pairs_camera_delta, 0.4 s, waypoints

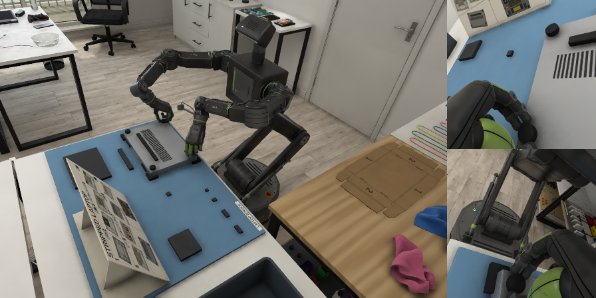R -308 -150 1558, -8 77 64, 95 -13 27, 21, tips 15 28 125, 24 63 126, 7 64 126, -10 40 66, -21 39 59. L -143 15 1378, -7 77 64, 27 -60 75, 22, tips 15 -28 125, 24 -66 125, 6 -65 125, -10 -40 66, -21 -39 60. Base. Camera 954, 7 -77 -64

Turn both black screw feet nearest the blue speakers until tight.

R: position x=-1 y=+0 z=+0 rotation rx=-2.0 ry=+17.8 rz=+14.9 grip=-16 thumb thumb_x=+1 thumb_y=+13 thumb_z=-3 index index_x=-1 index_y=-6 index_z=-2 middle middle_x=-1 middle_y=-4 middle_z=-2 ring ring_x=+0 ring_y=+0 ring_z=-3 little little_x=+1 little_y=+0 little_z=-3 | L: position x=-1 y=+0 z=-1 rotation rx=-1.0 ry=+17.7 rz=+15.0 grip=-1 thumb thumb_x=+0 thumb_y=+2 thumb_z=+0 index index_x=+0 index_y=+6 index_z=+0 middle middle_x=+0 middle_y=-1 middle_z=+0 ring ring_x=+0 ring_y=+0 ring_z=-1 little little_x=+0 little_y=+0 little_z=+0 | base forward=+0 left=+0 turn_left=+0.0
